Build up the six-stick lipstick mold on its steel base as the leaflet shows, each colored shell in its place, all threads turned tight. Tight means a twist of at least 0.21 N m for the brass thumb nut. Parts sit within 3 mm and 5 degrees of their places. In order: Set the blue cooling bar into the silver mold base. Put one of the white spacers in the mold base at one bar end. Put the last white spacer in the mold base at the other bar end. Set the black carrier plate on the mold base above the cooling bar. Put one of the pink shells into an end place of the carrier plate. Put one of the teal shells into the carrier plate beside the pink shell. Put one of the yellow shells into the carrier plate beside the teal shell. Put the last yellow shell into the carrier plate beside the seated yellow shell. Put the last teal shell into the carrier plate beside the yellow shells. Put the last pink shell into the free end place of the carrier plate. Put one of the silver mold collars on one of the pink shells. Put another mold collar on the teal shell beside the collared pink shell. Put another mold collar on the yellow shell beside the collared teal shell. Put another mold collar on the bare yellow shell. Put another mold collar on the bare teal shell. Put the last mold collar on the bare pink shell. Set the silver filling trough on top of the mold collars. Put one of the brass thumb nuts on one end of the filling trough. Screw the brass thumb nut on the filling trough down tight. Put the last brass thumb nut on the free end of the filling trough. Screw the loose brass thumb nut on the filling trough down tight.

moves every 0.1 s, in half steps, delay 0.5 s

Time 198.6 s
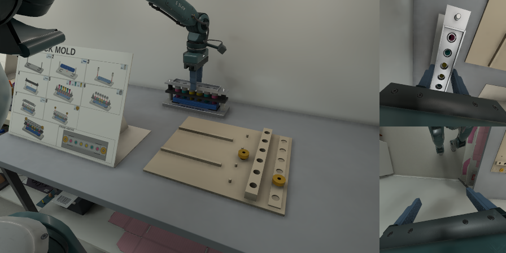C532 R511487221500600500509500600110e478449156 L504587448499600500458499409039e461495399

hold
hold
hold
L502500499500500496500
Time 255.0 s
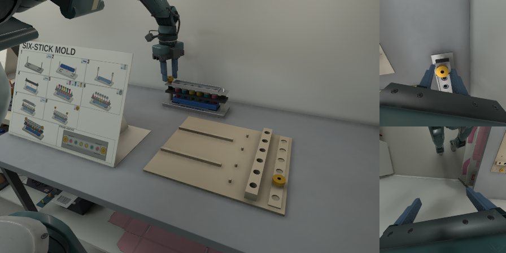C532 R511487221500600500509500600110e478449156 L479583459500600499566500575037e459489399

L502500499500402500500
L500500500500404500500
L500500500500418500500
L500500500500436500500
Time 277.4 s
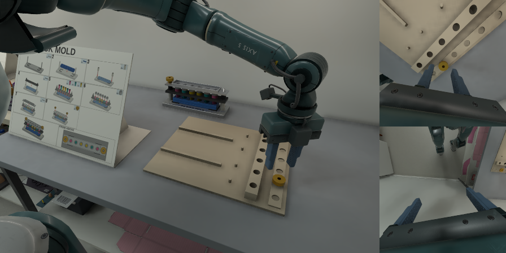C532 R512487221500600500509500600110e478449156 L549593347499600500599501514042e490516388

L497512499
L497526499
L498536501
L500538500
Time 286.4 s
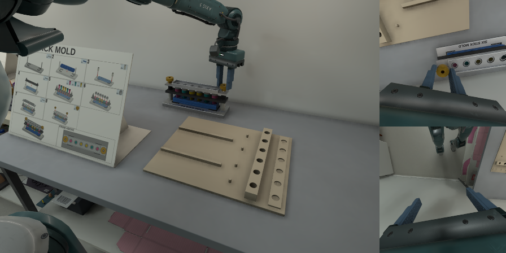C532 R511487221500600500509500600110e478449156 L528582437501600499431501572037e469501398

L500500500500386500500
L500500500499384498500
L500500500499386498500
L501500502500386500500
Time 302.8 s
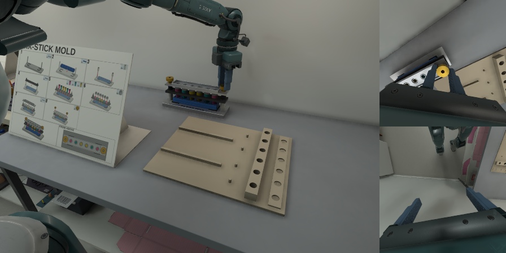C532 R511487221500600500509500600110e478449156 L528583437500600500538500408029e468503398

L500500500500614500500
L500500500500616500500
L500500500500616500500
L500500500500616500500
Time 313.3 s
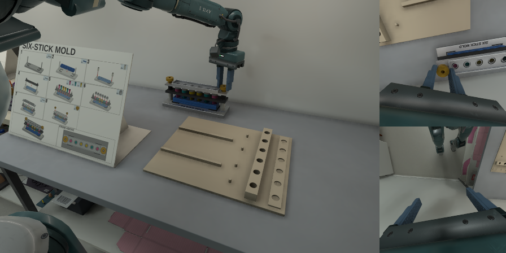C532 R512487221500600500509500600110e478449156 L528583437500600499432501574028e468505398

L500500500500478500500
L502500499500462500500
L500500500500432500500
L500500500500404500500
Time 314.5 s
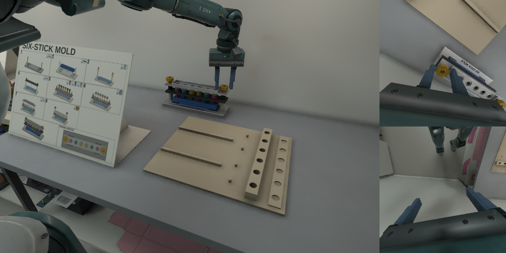C532 R511487221500600500509500600110e478449156 L528583437500600499400500495037e468505398

L500500500499386498500
L500500500499388498500
L500500500500406500500
L500500500500432500500
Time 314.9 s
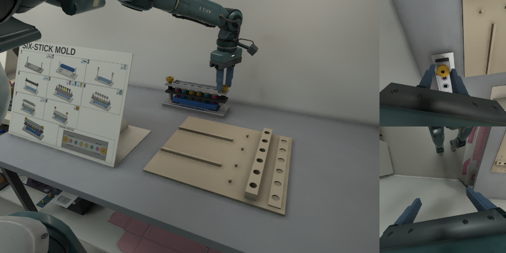C532 R511487221500600500509500600110e478449156 L528583437500600499444499417037e468505398

L500500500500462500500
L500500500
hold
hold
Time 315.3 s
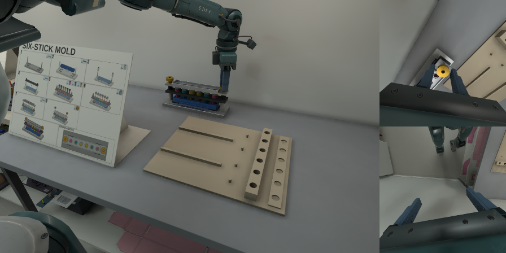C532 R511487221500600500509500600110e478449156 L528583437500600500512500401037e468504398

L500500500500504500479
L500500500500510500500
L500500500500522500500
L498500501500538500500
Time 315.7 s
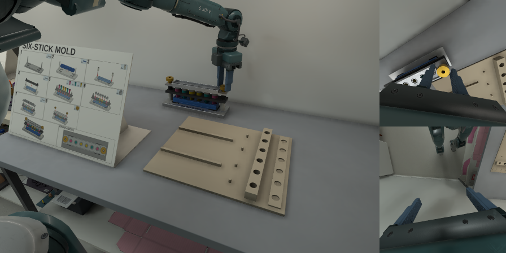C532 R511487221500600500509500600110e478449156 L528583437500600500543500410037e468504398

L498500501500568500500
L500500500500596500500
L500500500500610500500
L500500500500616500500
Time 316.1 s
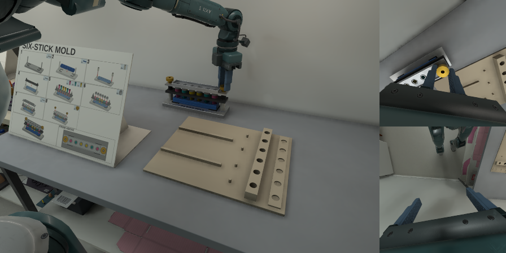C532 R511487221500600500509500600110e478449156 L528583437500600500535500406028e468504398

L500500500500616500500
L500500500500616500500
L498500501500616500500
L498500501502616499500
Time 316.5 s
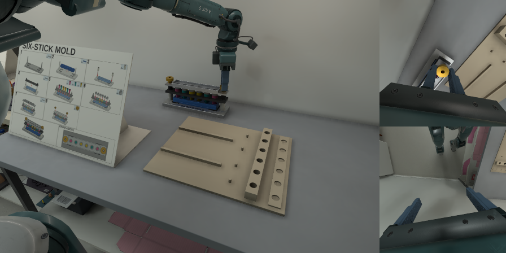C532 R512487221500600500509500600110e478449156 L528583437500600500486500401028e468504398

L500500500502616499500
L500500500500614500500
L500500500500614500500
L500500500500614500500
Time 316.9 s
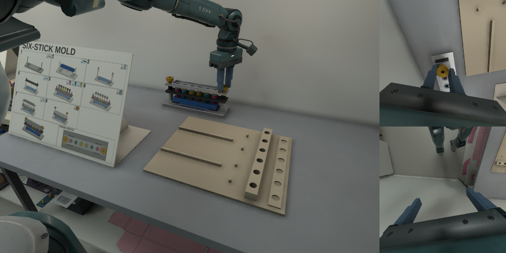C532 R511487221500600500509500600110e478449156 L528584437501600499418500443028e468505398

L498500501500594500500
L498500501502568499500
L498500501502538499500
hold
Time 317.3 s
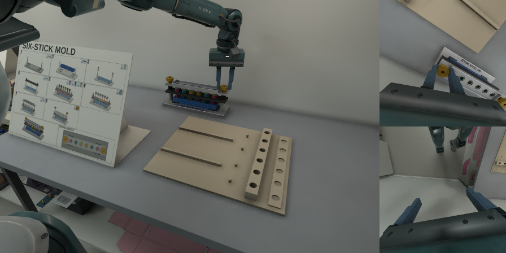C532 R511487221500600500509500600110e478449156 L528584437500600499405501531028e468505398

hold
hold
L500500500501496502510
L500500500501490502500
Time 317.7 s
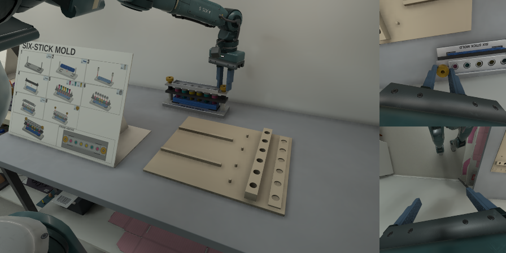C532 R512487221500600500509500600110e478449156 L528584437501600499431501573028e468505398

L500500500500478500500
L500500500500462500500
L500500500500436500500
L500500500500412500500
L500500500500400500500
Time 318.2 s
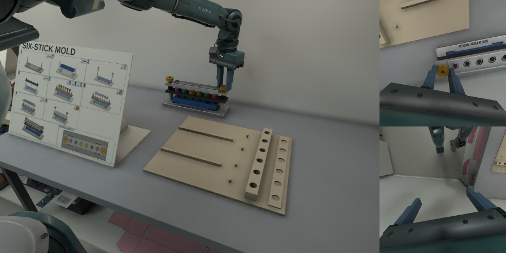C532 R512487221500600500509500600110e478449156 L528584437500600499433501574029e468505398

L500500500500398500500
L500500500500398500500
L500500500499396498500
L500500500501396497500
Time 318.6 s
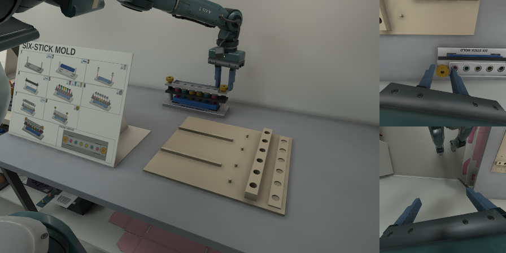C532 R511487221500600500509500600110e478449156 L528584437500600499415500553038e468505398

L500500500500396500500
L500500500500396500500
L500500500500396500500
L500500500500398500500
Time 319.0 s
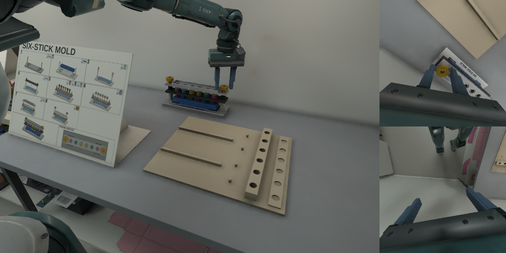C532 R511487221500600500509500600110e478449156 L528584437500600499401500484038e468505398

L500500500500400500500
L500500500500414500500
L500500500500436500500
L500500500500462500500
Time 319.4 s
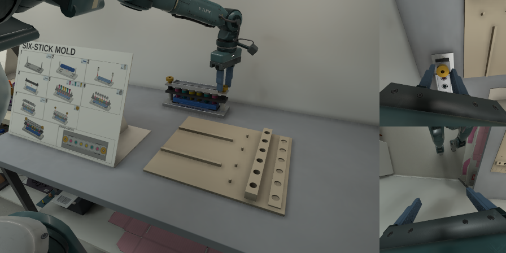C532 R511487221500600500509500600110e478449156 L528584437500600500446500416038e468504398

hold
hold
hold
L500500500500504500479
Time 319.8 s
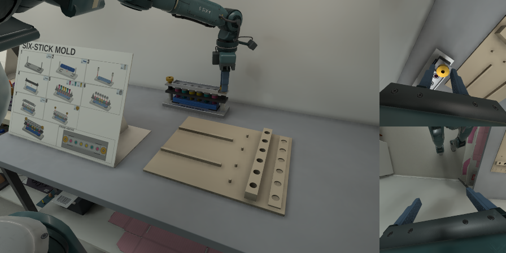C532 R511487221500600500509500600110e478449156 L528584437500600500502500400038e468505398

L500500500500510500500
L500500500500522500500
L501500502500536500500
L500500500500562500500
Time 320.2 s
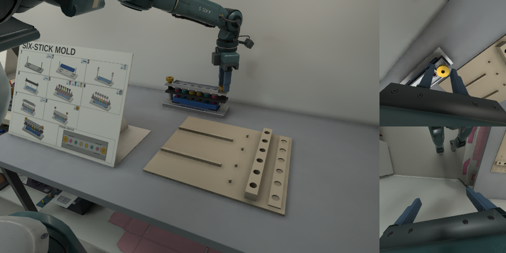C532 R511487221500600500509500600110e478449156 L528584437500600500519500402038e468505398

L500500500500584500500
L500500500500596500500
L500500500500598500500
L500500500500598500500
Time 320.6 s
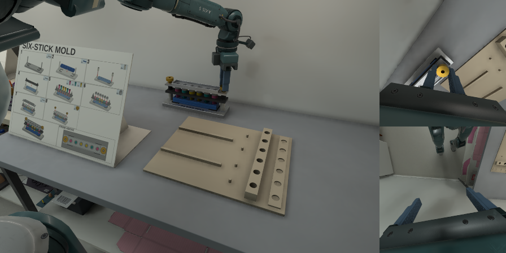C532 R511487221500600500509500600110e478449156 L528584437500600500504500400028e468505398

L500500500500600500500
L500500500500600500500
L500500500500598500500
L500500500500598500500
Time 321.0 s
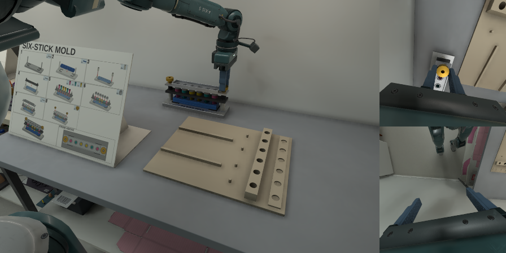C532 R511487221500600500509500600110e478449156 L528584437500600500444500417028e468505398

L500500500500600500500
L499500498500598500500
L499500498500594500500
L499500498500576500500
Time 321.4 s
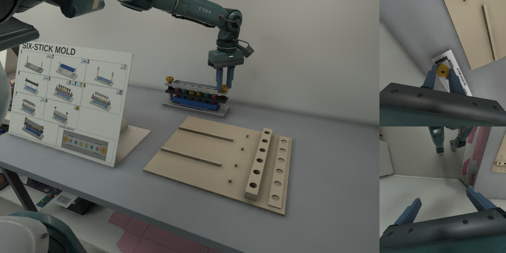C532 R511487221500600500509500600110e478449156 L528584437500600499404500473028e468505398

L499500498500558500500
L497500499500548500500
L497500499500542500500
L497500499500526500500
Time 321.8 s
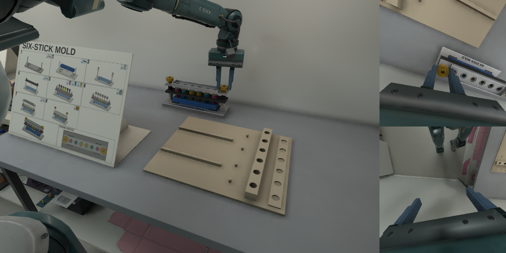C532 R512487221500600500509500600110e478449156 L528584437500600499406501534028e468505398

L497500499501510502500
hold
hold
L497500499500496500510
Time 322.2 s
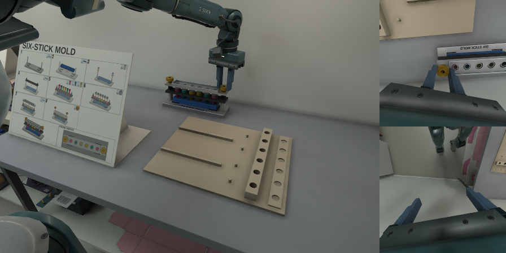C532 R512487221500600500509500600110e478449156 L528584437501600499428501569028e468505398

L497500499500490500509
L497500499501478502500
L500500500500462500500
L502500499500434500500
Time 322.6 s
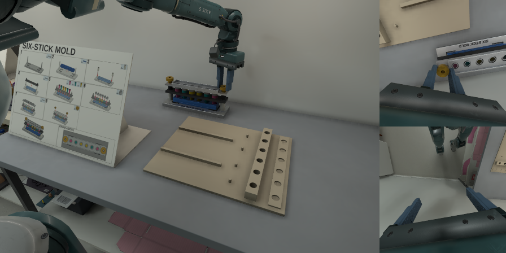C532 R512487221500600500509500600110e478449156 L528584437501600499433501574028e468505398

L501500502500406500500
L500500500500392500500
L500500500500388500500
L500500500500390500500
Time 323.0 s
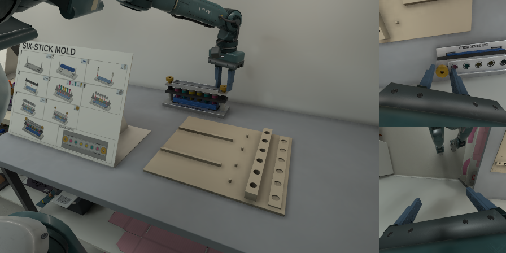C532 R511487221500600500509500600110e478449156 L527584437500600499426501567037e468505398

L500500500499392498500
L500500500500410500500
L500498500500432500500
L502500499500462500500
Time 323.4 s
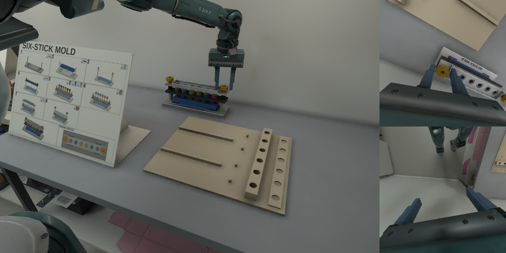C532 R511487221500600500509500600110e478449156 L528584437500600500400500498037e468505398

hold
hold
hold
L500500500500504500480
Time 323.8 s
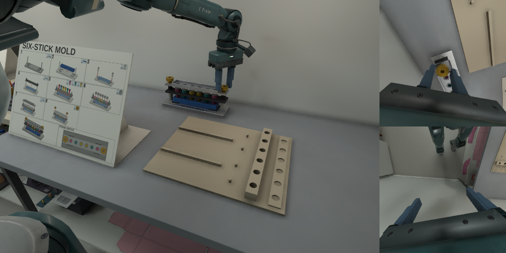C532 R511487221500600500509500600110e478449156 L528584437500600500419500442037e468505398

L500500500500510500500
L500500500500524500500
L500500500500536500500
L500500500500542500500
L500500500500542500500
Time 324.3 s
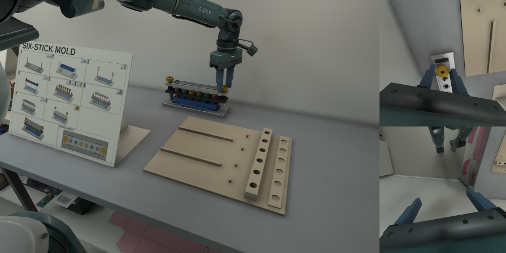C532 R511487221500600500509500600110e478449156 L528584437500600500426500433037e468505398

L500500500500534500500
L500500500500496500500
hold
hold
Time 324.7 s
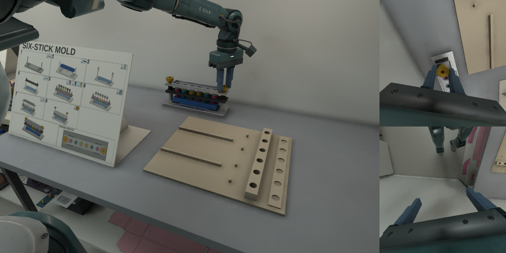C532 R511487221500600500509500600110e478449156 L528584437500600500416500445028e468505398

hold
hold
L500500500500496500522
hold
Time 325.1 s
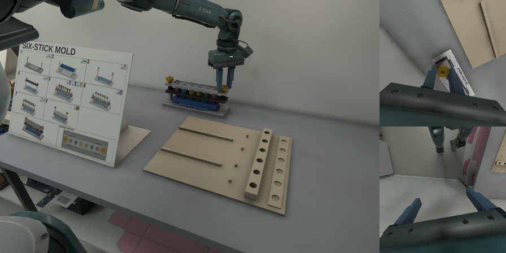C532 R511487221500600500509500600110e478449156 L528584437500600499410500457028e468505398

hold
hold
hold
hold
L500498500
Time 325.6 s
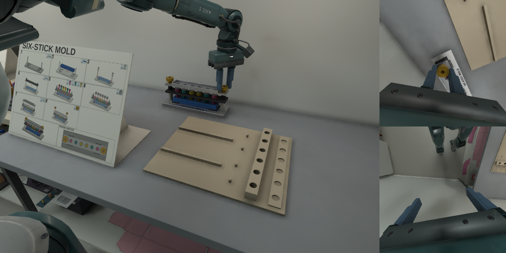C532 R511487221500600500509500600110e478449156 L528584437500600499410500456029e468505398

L500488500
L498474501
L493458504500490500500
L487446505500480500500
L481440508500470500500
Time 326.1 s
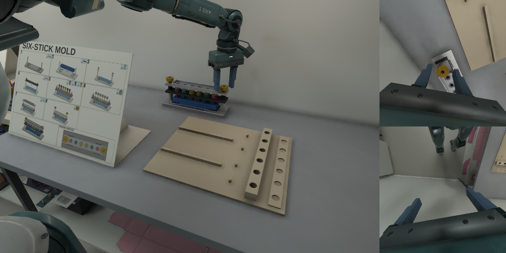C532 R511487221500600500509500600110e478449156 L528584437500600499411500455050e468505398

L478438509500464500500
L478442509500462500500
L476442510500462500500
L476446510498462501500
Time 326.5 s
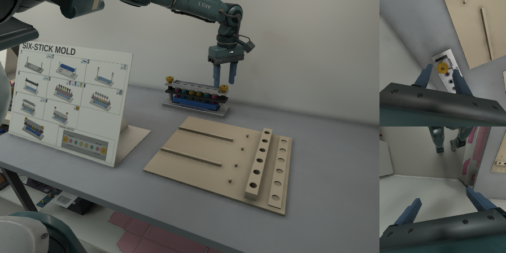C532 R511487221500600500509500600110e478449156 L527579437500600500412500453050e467502398

L478448509498464501500
L480454508500468500500
L482460509500470500500
L486470507500476500500
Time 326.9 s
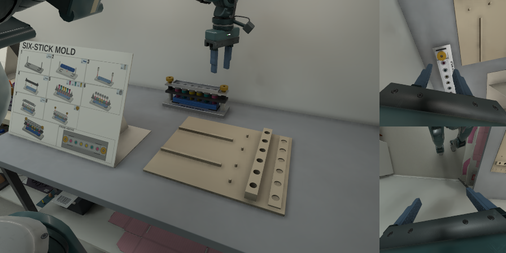C532 R511487221500600500509500600110e478449156 L523566439500600500426500433050e463490399

L488480504500480500500
L490488503500486500500
L495496503500492500500
L496502502500496500500
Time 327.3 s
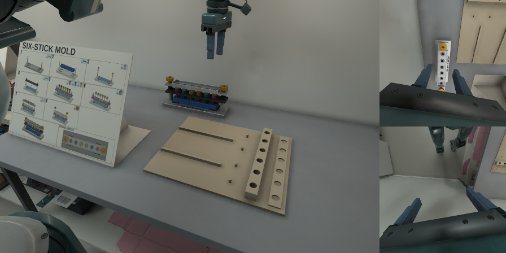C532 R511487221500600500509500600110e478449156 L518555442500600500447500415050e460480398

hold
hold
hold
hold
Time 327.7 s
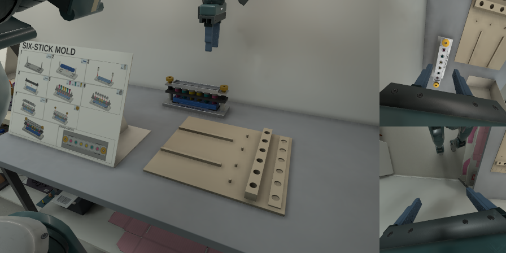C532 R511487221500600500509500600110e478449156 L516551443500600499459500409050e458478397

hold
hold
hold
hold
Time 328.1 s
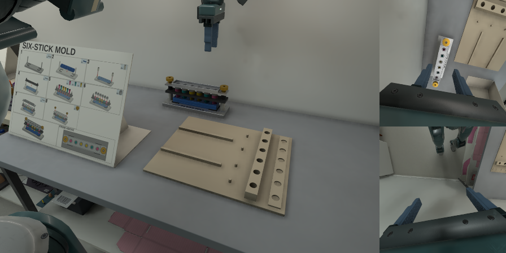C532 R511487221500600500509500600110e478449156 L516551443500600499460500408050e458478397

hold
hold
hold
hold
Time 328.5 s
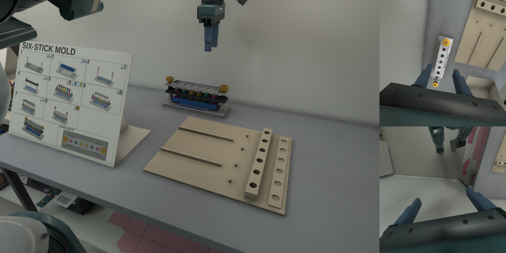C532 R511487221500600500509500600110e478449156 L516551443500600500460500408050e458478397

hold
hold
hold
hold
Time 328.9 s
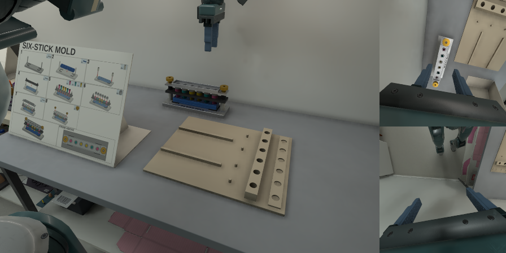C532 R511487221500600500509500600110e478449156 L516551443500600500460500408050e458478397

done
